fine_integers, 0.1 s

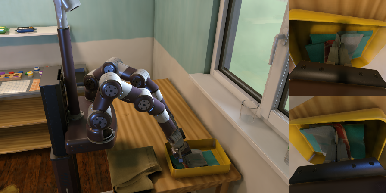R 513 -193 67, 43 7 -90, -90 8 -42, 6. L 526 -90 67, 42 -14 -90, 90 -8 43, 7. Base. Camera 34 -1190 1074, 20 85 -49, 97 -22 1
51279,-19272,6733,-18772,20053,-3479,644,52596,-9004,6666,20309,18216,3071,679,0,0,0

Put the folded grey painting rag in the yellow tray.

51064,-19233,6743,-18844,20100,-3514,2044,52446,-8892,6284,20352,18285,2914,1279,1,-12,-1
